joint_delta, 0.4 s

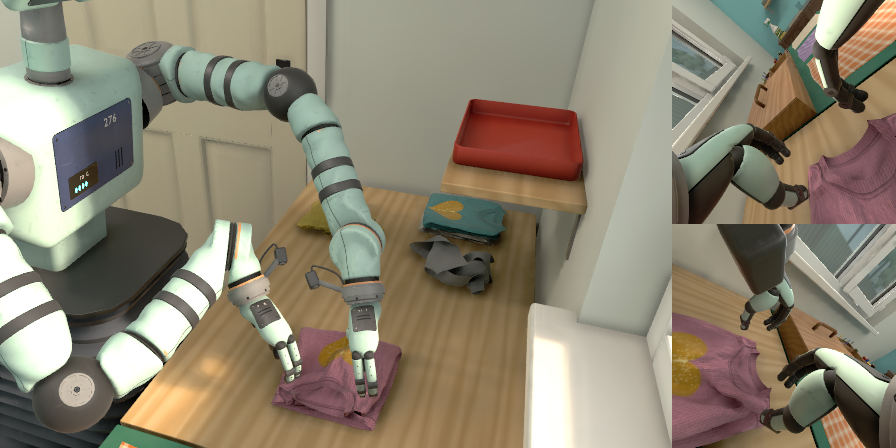R joints 48 27 -53 113 75 -157 173, 467 -100 81, 13 6 -99, 74 -67 6, 40, tips 13 13 104, 18 65 105, 3 66 105. L joints 107 14 -127 60 -7 15 113, 591 -90 81, 13 -4 -99, -35 93 -9, 40, tips 13 -13 104, 18 -65 105, 3 -65 105. Torso joints 228. Base. Camera 719 -689 723, -24 82 -52, 95 30 2

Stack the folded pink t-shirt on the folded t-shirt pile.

R433387574406370498480501t500500500i500500500 L476462471437487544495501t500500500i500501500m500500500 B500500500
